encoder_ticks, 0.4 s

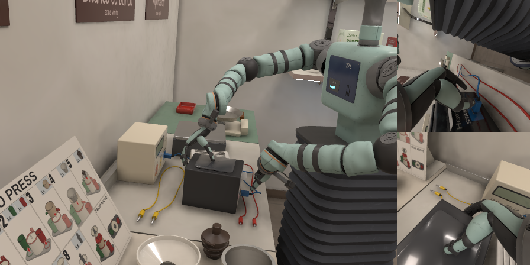R joints 79 20 -84 64 84 -55 112, 560 68 120, -21 54 -81, 89 -24 -38, 73, tips 15 -7 103, 18 79 106, 4 78 104. L joints 40 59 -63 105 117 -46 -85, 385 128 71, 34 -28 -90, 47 88 -10, 14, tips 13 -20 104, 13 -58 105, 5 -37 62. Torso joints 306. Base. Camera 759 1120 574, -17 -93 -31, -98 15 8
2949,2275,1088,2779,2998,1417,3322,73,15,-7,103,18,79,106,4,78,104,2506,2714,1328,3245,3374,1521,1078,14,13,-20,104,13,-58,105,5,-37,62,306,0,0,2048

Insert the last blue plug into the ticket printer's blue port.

2944,2265,1088,2761,3000,1421,3311,59,12,1,105,18,80,106,3,71,106,2508,2713,1329,3241,3378,1518,1077,14,13,-21,104,13,-58,105,5,-37,63,305,0,0,2048
